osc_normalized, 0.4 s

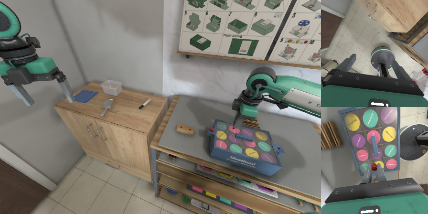R 469 -389 161, 1 0 -100, -88 47 -1, 16. L 501 284 333, 0 0 -100, 0 -100 0, 110. Base. Camera 139 -12 566, 76 -10 -64, -14 -99 0

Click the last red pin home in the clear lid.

[-0.303, -0.499, 0.001, 0.000, 0.000, 0.000, 0.99, 0.000, 0.000, 0.000, 0.000, 0.000, 0.000, -1.00, 0.000, 0.000, 0.000]
